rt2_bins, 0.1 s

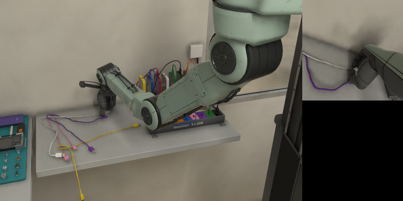R 468 -644 848, 12 8 -99, -2 -100 -8, 2, tips 22 41 129, 24 72 130, 8 52 89, -14 49 80. Camera 285 672 1612, -2 -88 -47, -100 2 -1

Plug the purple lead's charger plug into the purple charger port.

0 128 128 128 128 128 128 253 128 130 128 128 127 128 128 128 128 128 128 128
